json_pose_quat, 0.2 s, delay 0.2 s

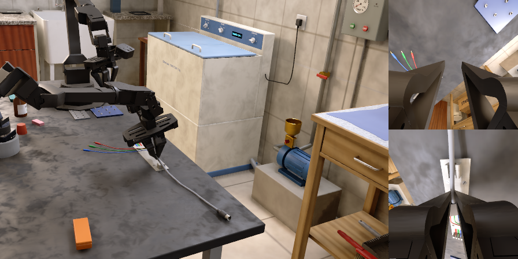R 447 22 829, 12 29 -95, -80 -53 -27, 5. L 243 248 945, 15 1 -99, 35 94 6, 24. Camera 616 -1035 1346, -6 93 -37, 99 9 7
{"right": {"position": [0.447, 0.022, 0.829], "rotation": [0.160, -0.876, 0.456, 0.012], "gripper": 0.005}, "left": {"position": [0.243, 0.248, 0.945], "rotation": [0.071, 0.178, 0.981, 0.020], "gripper": 0.024}}

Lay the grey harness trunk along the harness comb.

{"right": {"position": [0.447, 0.022, 0.820], "rotation": [0.160, -0.876, 0.456, 0.013], "gripper": 0.000}, "left": {"rotation": [0.071, 0.177, 0.981, 0.020]}}
